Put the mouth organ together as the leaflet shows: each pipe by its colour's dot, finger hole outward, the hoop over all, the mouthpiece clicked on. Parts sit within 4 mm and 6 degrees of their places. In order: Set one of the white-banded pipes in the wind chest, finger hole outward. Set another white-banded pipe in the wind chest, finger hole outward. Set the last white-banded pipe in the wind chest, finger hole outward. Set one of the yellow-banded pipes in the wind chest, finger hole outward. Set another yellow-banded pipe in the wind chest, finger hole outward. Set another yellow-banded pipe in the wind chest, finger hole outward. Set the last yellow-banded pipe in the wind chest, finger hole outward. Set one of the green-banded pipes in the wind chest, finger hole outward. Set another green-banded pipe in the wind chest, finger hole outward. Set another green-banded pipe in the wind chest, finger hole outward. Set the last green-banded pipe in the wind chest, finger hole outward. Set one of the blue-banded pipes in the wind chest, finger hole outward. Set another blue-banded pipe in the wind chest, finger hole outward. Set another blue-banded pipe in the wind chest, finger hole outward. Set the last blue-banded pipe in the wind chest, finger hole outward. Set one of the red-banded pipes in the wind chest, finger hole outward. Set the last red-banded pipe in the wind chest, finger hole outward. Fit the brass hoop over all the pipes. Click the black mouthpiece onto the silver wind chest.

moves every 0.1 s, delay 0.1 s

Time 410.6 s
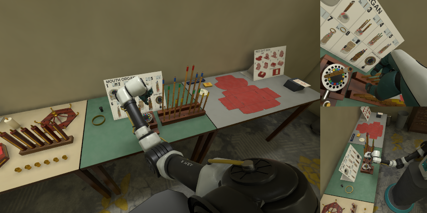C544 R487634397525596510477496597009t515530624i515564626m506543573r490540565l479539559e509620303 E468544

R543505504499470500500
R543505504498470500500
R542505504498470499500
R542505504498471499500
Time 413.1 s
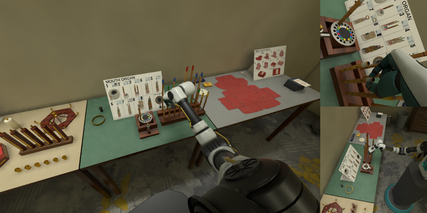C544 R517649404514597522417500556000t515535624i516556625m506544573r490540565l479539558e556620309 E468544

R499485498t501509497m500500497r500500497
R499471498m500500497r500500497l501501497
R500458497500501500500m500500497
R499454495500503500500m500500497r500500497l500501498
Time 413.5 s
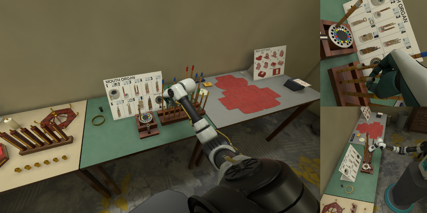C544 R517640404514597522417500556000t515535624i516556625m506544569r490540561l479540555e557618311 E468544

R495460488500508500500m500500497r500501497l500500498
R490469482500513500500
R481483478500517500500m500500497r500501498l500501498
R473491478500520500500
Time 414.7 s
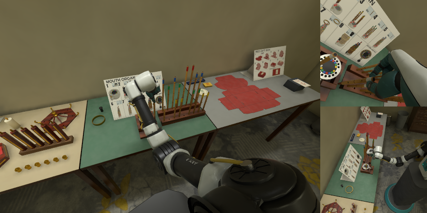C544 R492628397525597500498501600001t515535624i516556625m507545563r490543556l478542551e507616308 E468544

R476498520501530499500
R472498514501528500500
R467498505501524500500
R465497499501519500500
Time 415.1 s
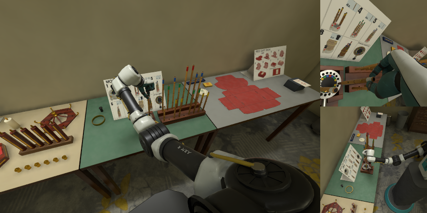C544 R481627403524597490535501594001t515535624i516556625m507545563r490543556l478542551e496600315 E468544

R467499494501515500500
R473500492501511500500
R480501493500507500500
R486501494
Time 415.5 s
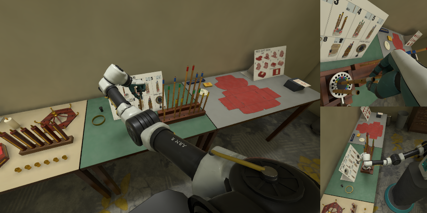C544 R470628401523597487550500587001t515535624i516556625m507545563r490543556l478542551e488588317 E468544

R492501496500501500500
hold
hold
hold
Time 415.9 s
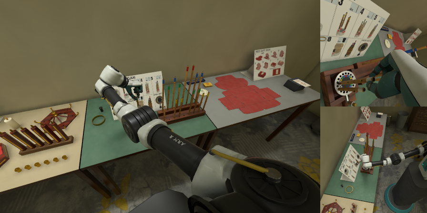C544 R468629401523597487551500586001t515535624i516556625m507545563r490543556l478542551e487586317 E468544

R500499498501501500500
R500500498
R500501498501502500500
R501502498501502499500
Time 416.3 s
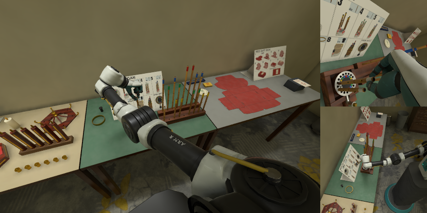C544 R468629401522597487552499585001t515535624i516556625m507545563r490543556l478542551e487586317 E468544

R501501498502503499500
R500501498
hold
hold
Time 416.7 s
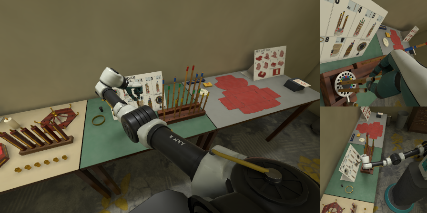C544 R468631401523597488554497584001t515535624i516556625m507545563r490543556l478542551e487585317 E468544

hold
R501499498
R501500498
hold
R500500498
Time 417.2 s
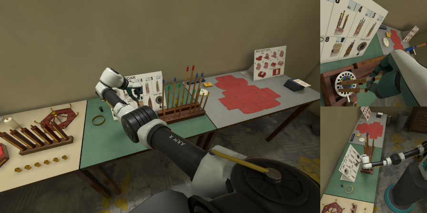C544 R468631401523597488554497584001t515535624i516556625m507545563r490543556l478542551e487586317 E468544

R501501498
hold
hold
hold
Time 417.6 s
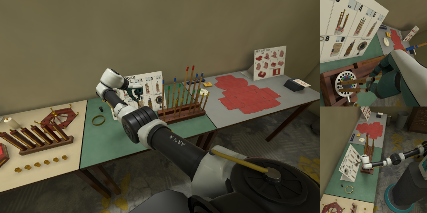C544 R469632401523597488554497584001t515535624i516556625m507545563r490543556l478542551e487586317 E468544

R500507498500501500500
R500515498
R500519498500501499500
R500517498
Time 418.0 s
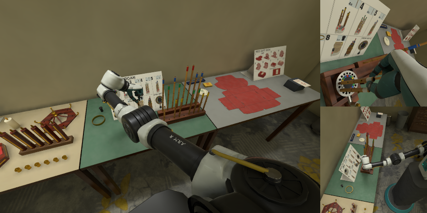C544 R469636400523597488555497583001t515535624i516556625m507545563r490543556l478542551e487585317 E468544

R500510498501501500500
hold
hold
hold
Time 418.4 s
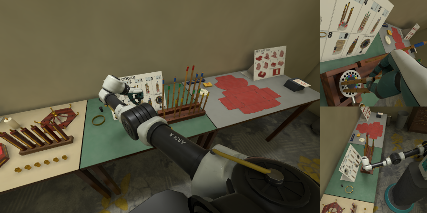C544 R469640401523597488556496583001t515535624i516556625m507545563r490543556l478542551e487584318 E468544

Rt501504499i501496499
Rt499500500i500499500
Rt500498500i500502500
Rt500497500i499503500
hold
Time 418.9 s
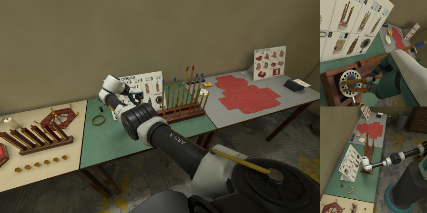C544 R469640401523597488556497583004t515533624i516558625m507545563r490543556l478542551e487584318 E468544

Ri499503500m500500501r500500501
Ri500503500m500501503r500499502l500499501
Rm500499506r500498506l501498505
R499491498t500498500i499503500m500496506r500499504l500498504
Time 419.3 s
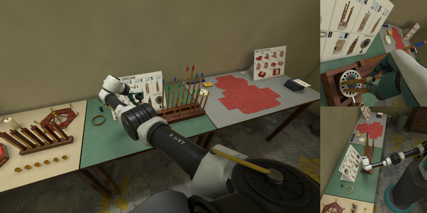C544 R469640401523597488556497583007t515532624i516562625m507545566r490541559l478540553e487584318 E468544

R499480499i499502500m500498506l501498504
R501475500500498500500m499500505r500498503l501499503
R507482499500494501500r500498504
R514491497501491502500l500500502
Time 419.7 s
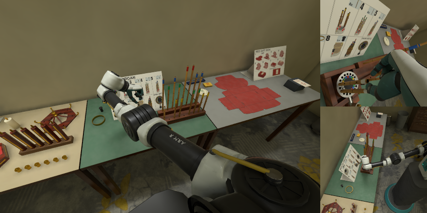C544 R469633401523597489553497585009t515530624i515564626m506543573r490539564l479539557e488587317 E468544

R517495497501489503500m500500501r500500502
R517494497501489503500r500501501l500500501
R521497498501486503500r500501501l500501501
R528501498501482505500
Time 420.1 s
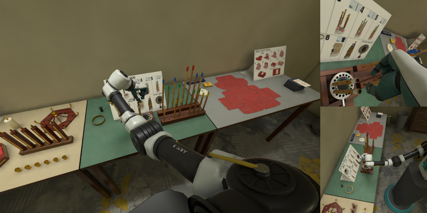C544 R476632401520598494539498592009t515530624i515564626m506543574r490540566l478539559e494602312 E468544

R535505498501478506500
R541505497501475507500
R545506497501472508500
R546505498500470508500
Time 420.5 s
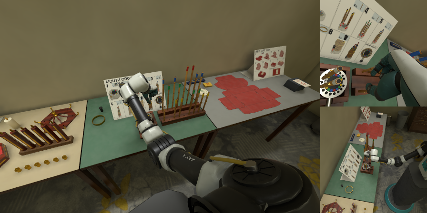C544 R491635401512599500507499600009t515530624i515564626m506543574r490540566l478539559e511618308 E468544

R544505499499471508500
R539504499498474507500
R532505498498478506500
R521509498499485504500
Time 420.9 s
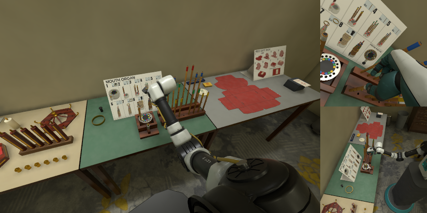C544 R506638401503600501471500596009t515530624i515564626m506543574r490540566l478539559e537623309 E468544

R512512498499492503500
R504508499
R501502499
R499499499500500500500
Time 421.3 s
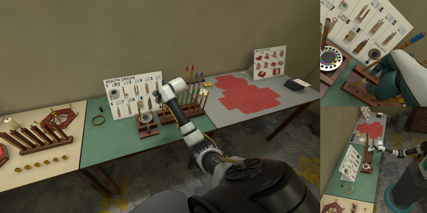C544 R509642401500600500464500593009t515530624i515564626m506543574r490540566l478539559e544623309 E468544

hold
hold
R500502500
R499510501
R499516502
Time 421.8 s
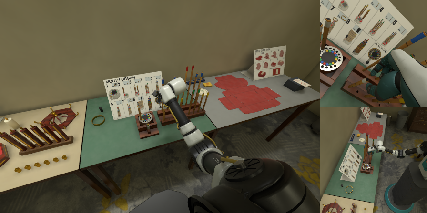C544 R509643401500600500464500593009t515530624i515564626m506543574r490540566l478539559e544623309 E468544

R499517501i500498500
R499511499t501503501i501495500
R499505498i501494500
Rt500504500i500494500
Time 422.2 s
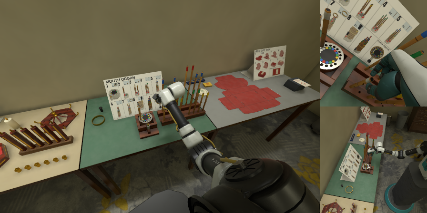C544 R509649402500600500464500593006t515531624i516561626m506543574r490540566l478539559e544624307 E468544

Rt500505500i500495500
Rt500505500i501494500
Rt500502499i500497499
Rt500506498i501492497m500500499r500500499l501500499
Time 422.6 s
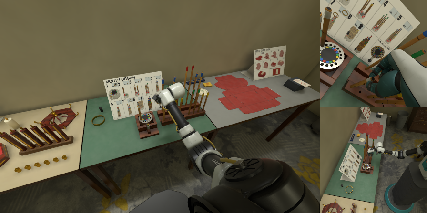C544 R509649402500600500464500593001t515534625i516557627m506543574r490540566l478539559e544624307 E468544

Rt501509497i502490496m500500497r500500497l501500497
R500490499
R500476499t501511497m500500497r500500497l501500497
R499462498500501500500i501491497m500500497r500500497
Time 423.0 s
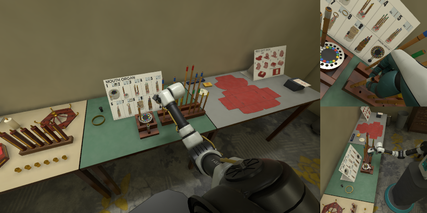C544 R509647402500600500464500593000t515534624i517555626m506543571r490540563l479539557e544623308 E468544

R497455497500502500500m500500497l500500498
R492459495500507499500i501490497m500500497r500500497l500500498
R486467493500512500500
R479479488500518500500m500500497r500501497l500501498
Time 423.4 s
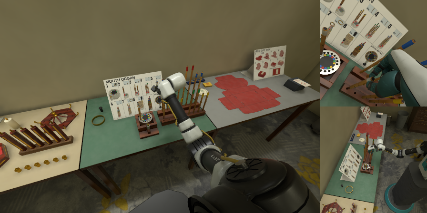C544 R507632401500600500470500595000t515535624i516556626m506544567r490540560l479540554e538621312 E468544

R475486486500522500500
R469492484500526499500m500500497r500501498l500501498
R465495482500530499500
R463498481500532499500
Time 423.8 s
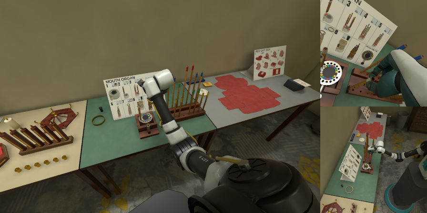C544 R497628396500600500501500600000t515535624i516556626m506544564r490541557l478541552e518621307 E468544

R462499481500533500500t502510497m500501499r500501499l500501499
R461499483500534500500
R460498487500534499500
R460498492500534499500r499502499
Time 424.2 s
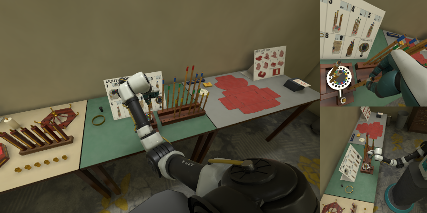C544 R483628389499600500545500589000t515535625i516556626m506545563r490542556l478542551e498615302 E468544

R461499498500533500500
R466499504500530500500
R474498511500526500500
R482498513500521500500
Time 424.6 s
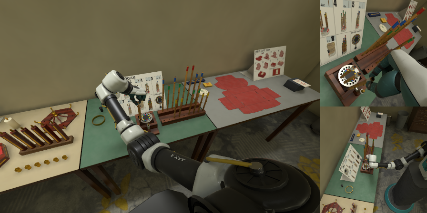C544 R469628389500600500578500563000t515535625i516556626m506545563r490543555l478542550e487599308 E468544

R487499511500516500500
R491501508500511500500
R496502507500507501500
R499501505
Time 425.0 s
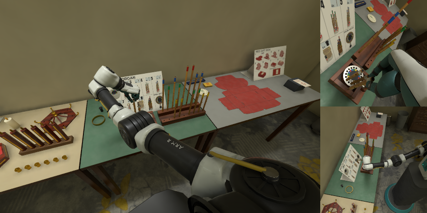C544 R464628394501600499589500545000t515535625i516556626m506545563r490543555l478542550e484584315 E468544

hold
hold
hold
hold
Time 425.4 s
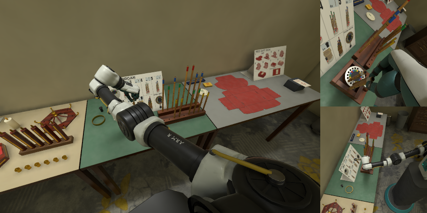C544 R464629396500600499590501544000t515535625i516556626m506545563r490543555l478542550e484582316 E468544

R500499498
R502499498501501499500
R503500499
R504500499501501498500
R504500499501501498500
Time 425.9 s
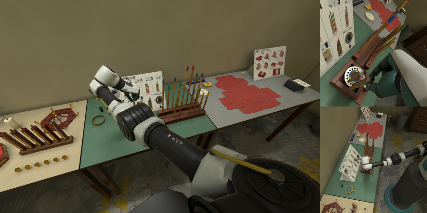C544 R464629396501600500590499543000t515535625i516556626m506545563r490543555l478542550e484582316 E468544

R504500499501501498500
R504500498501501498500
hold
hold
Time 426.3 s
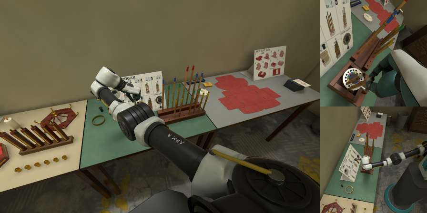C544 R466630396503600501591496542000t515535625i516556626m506545563r490543555l478542550e484582316 E468544

R500498498
hold
hold
R502498499
R504498500500499500500
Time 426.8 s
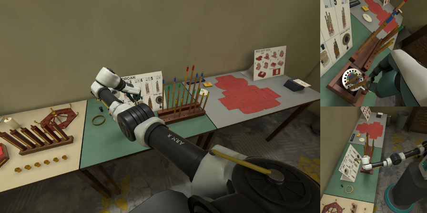C544 R466630396504600501591496542000t515535625i516556626m506545563r490543555l478542550e485583316 E468544

R505499500
R506499500501499500500
R506499500501499500500
R505499500500499500500
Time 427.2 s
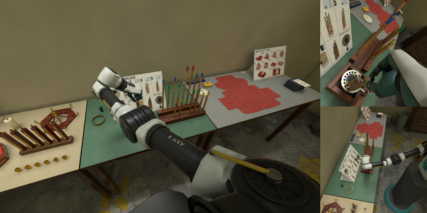C544 R468630397504600502590496543000t515535625i516556626m506545563r490543555l478542550e486586316 E468544

hold
R501498499
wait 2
R500500498
R500501498
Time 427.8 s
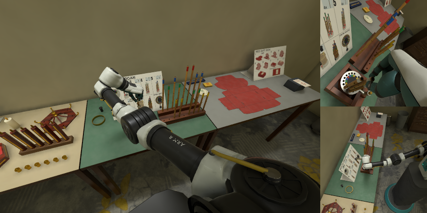C544 R469630397503600501590496544000t515535625i516556626m506545563r490543555l478542550e486586316 E468544

R500502498
R500501498
hold
R500499498
